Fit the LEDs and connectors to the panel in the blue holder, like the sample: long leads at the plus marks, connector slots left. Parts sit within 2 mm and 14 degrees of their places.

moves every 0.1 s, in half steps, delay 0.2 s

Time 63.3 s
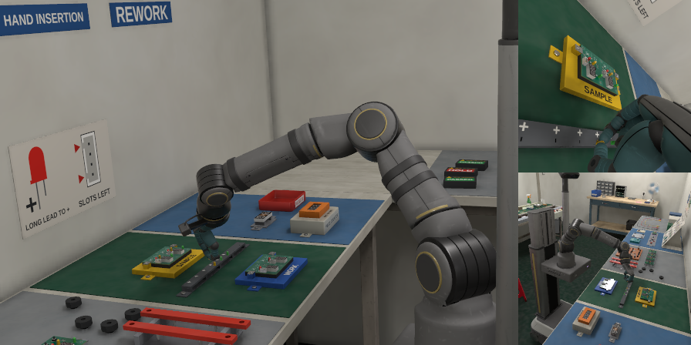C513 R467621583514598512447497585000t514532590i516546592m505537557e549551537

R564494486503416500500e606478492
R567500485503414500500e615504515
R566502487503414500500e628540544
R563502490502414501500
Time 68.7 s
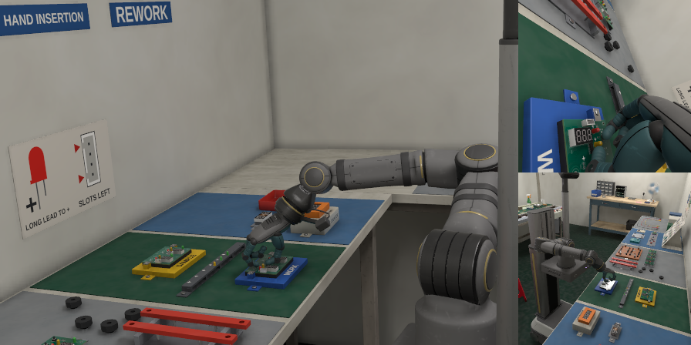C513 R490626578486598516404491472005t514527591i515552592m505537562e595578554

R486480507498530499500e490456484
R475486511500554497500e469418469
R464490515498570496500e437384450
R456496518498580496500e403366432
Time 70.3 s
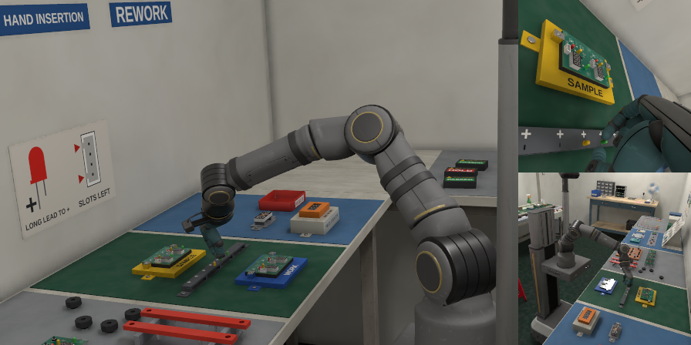C513 R466625590516599507469498595005t514527591i515552592m505537562e541557540

R500510500
R502502501500500500500
R502500501
hold
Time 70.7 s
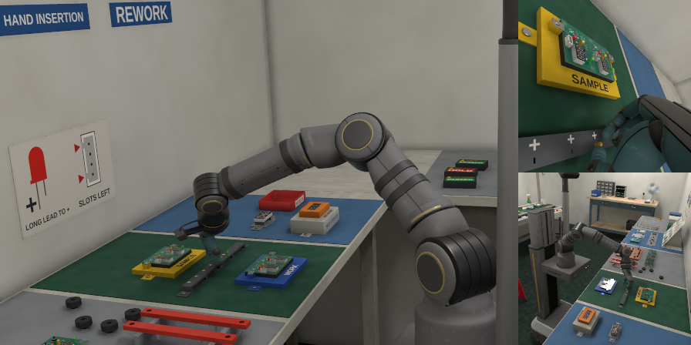C513 R466628590516598506472499596005t514527591i515552592m505537562e540558541

hold
R500502500
R500504503
R500506503
hold
R500502500
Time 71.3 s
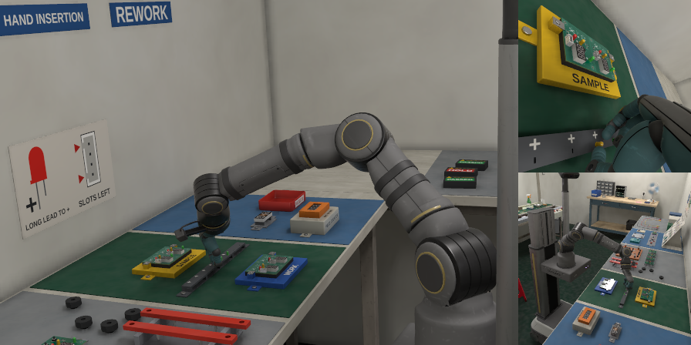C513 R466628591516598506472499596005t514527591i515552592m505537562e540558541

hold
hold
R500500500
R500498500
R500500500
R500502500
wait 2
R498500499
R500498497
R500500497
R500502500
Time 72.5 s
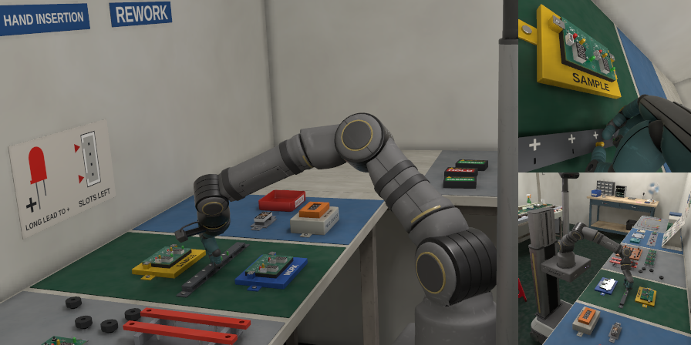C513 R466628591516599506472499596005t514527591i515552592m505537562e540558541

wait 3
R502500501
R502498501
R500500503
R500502503
Ri500501500
R500502500
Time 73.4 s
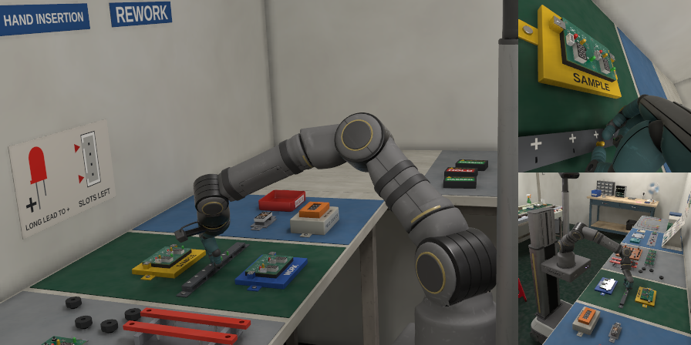C513 R466629591516599506472499596004t514527591i515551591m505537562e540558541

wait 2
Rt500504500i500496501
hold
Rt500504500i500495500
Rt500503500i500495500
Rt500503500i500495500
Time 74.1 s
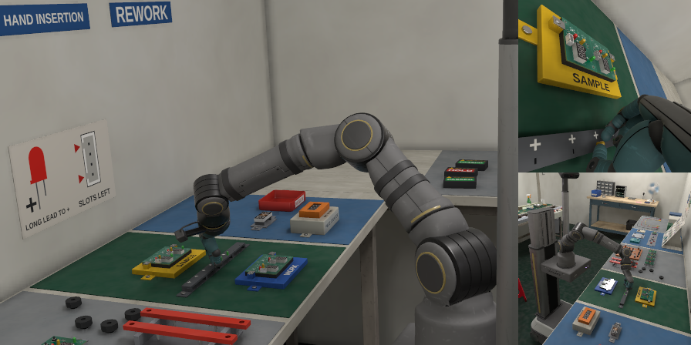C513 R466628591516599506472499596000t515531590i515548592m505537562e540558541

Rt500499500i500500501
Rt500501498i500499499m500500499
Rm500500497
R500500500t501503499i501498499
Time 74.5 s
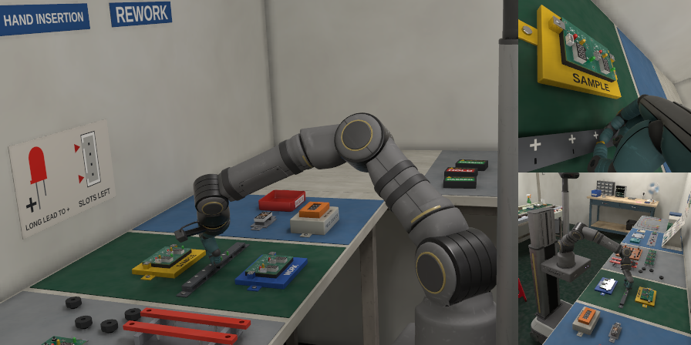C513 R466628591516599506472499596000t514531591i516546592m505537562e540558541

R500496500i500498500m500500497
hold
Rm500500498
hold
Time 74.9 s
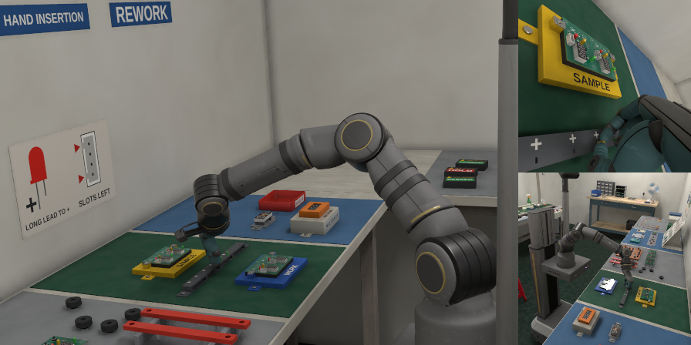C513 R466628591516598506472499596000t515532590i516546592m505537559e540558540

hold
R502494501
R502490501
R502484501
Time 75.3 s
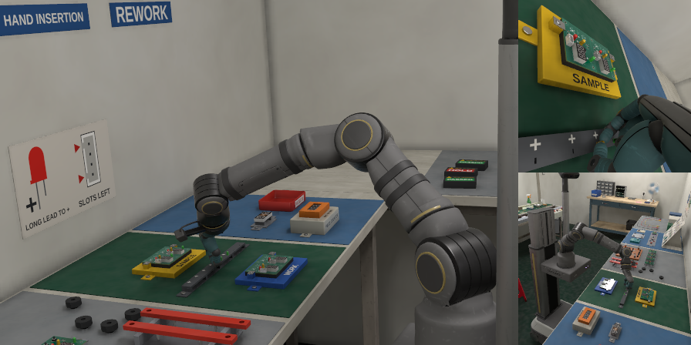C513 R466628591516598506472499596000t515532590i516546592m505537557e540558540

R500480500500498500500
R506474499501486498500
R514470499501470498500e539476496
R528472497501448498500e566464492
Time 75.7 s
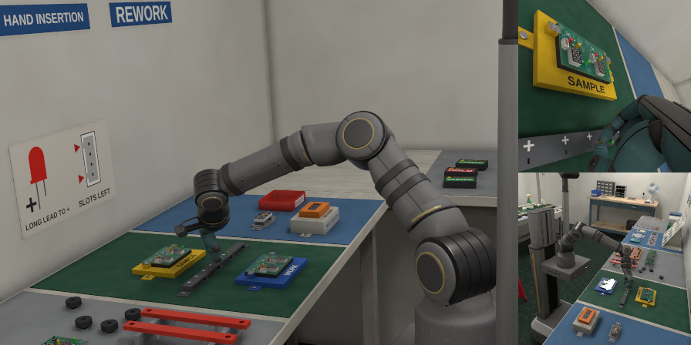C513 R466625591516598507470499595000t515532590i516546592m505537557e541556540

R541478498503430500500e586458491
R552484497503418500500
R561492496503414500500
R566496495503414500500
